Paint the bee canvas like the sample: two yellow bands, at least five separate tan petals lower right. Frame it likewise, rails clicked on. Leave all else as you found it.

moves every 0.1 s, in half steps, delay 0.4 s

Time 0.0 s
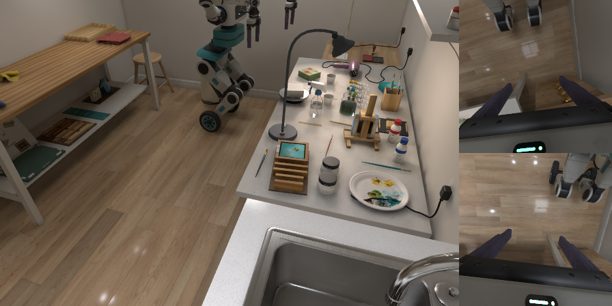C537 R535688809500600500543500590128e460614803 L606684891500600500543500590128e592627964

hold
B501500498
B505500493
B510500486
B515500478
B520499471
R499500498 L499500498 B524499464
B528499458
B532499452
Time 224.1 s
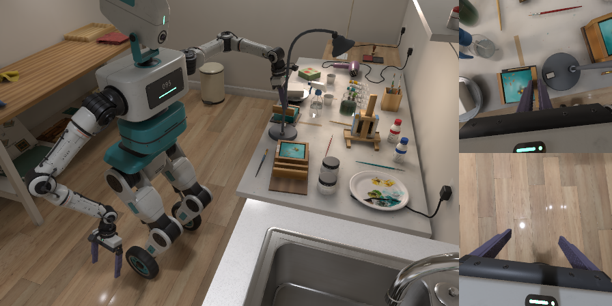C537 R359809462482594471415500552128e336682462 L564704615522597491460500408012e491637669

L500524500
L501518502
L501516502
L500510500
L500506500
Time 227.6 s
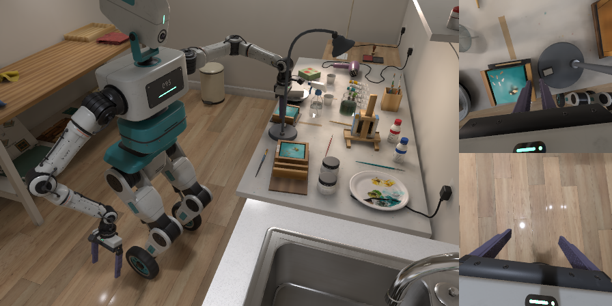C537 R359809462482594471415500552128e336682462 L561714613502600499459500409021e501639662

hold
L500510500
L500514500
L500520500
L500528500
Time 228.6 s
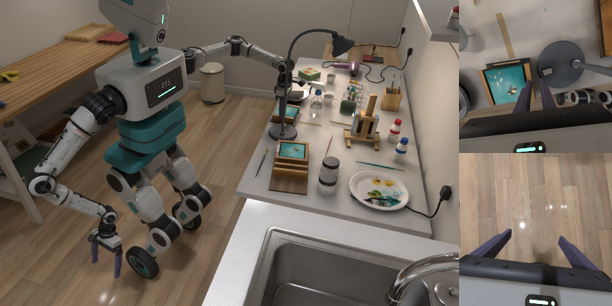C537 R359809462483594471415500552128e336682462 L561715613501600501460501408022e503639660

L500516500
L498494501
L493472500497500500500
L474454501497498495500
L452454502496498491500
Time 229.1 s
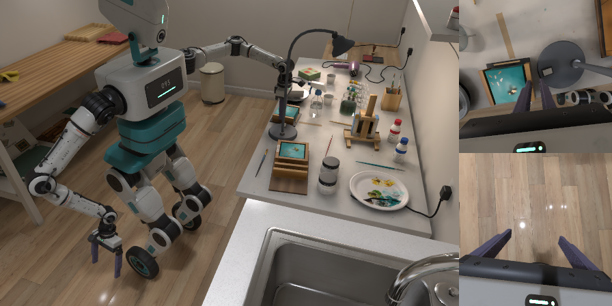C537 R359809462483594471415500552128e336682462 L561715613500600501460501408022e503640660

L426468506495496486500
L410478505496496483500
L408484495497496485500
L418490478496496488500
L442496446497498492500
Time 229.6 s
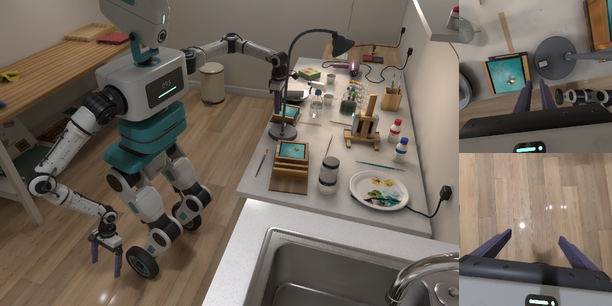C537 R359809462482594471415500552128e336682462 L553707613505600499461501408021e497638665

L462500419
L474502401
L477504396
L482504395e593514427
L489502395500498500500e588512417
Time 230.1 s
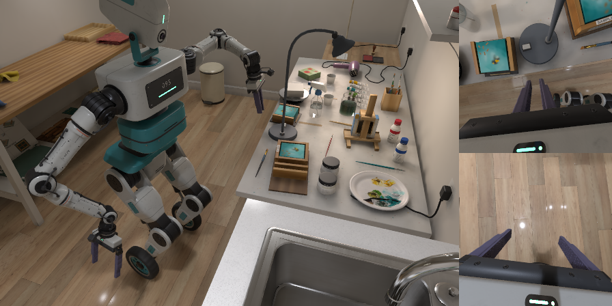C537 R359809462482594471415500552128e336682462 L532703606518598497464503407021e482635675

L507502397e581508408
L524502399497496500500
L537500400497496500500
L541500402497496500500
L542502401497496500500
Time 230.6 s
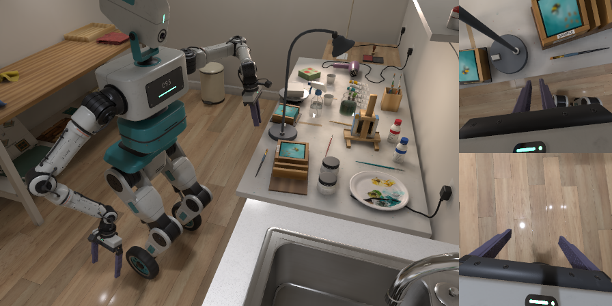C537 R359809462482594471415500552128e336682462 L528704577517598497465504407021e506639657

L542502401498496497500
L544500400498496497500
L545500401496496498500
L545500401496496498500
L545500401496494498500e504494402
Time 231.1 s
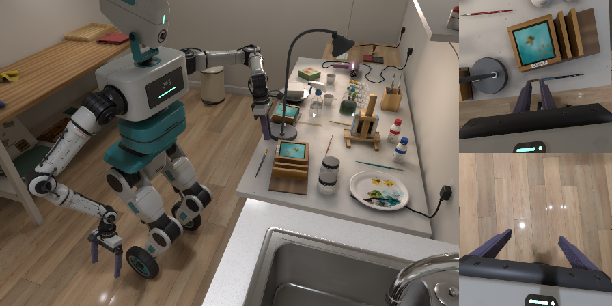C537 R359809462482594471415500552128e336682462 L539704547518598497469503405021e523641624

L544500403497494495500
L542500411495494493500
L534498431495494493500
L525498455494492492500
L515498480
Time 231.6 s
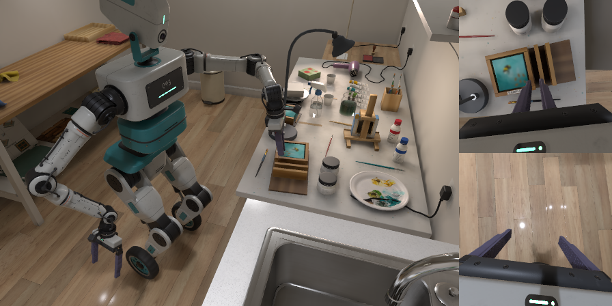C537 R359809462482594471415500552128e336682462 L550704523518598497474502404021e525641602

L505500494
hold
hold
hold
hold
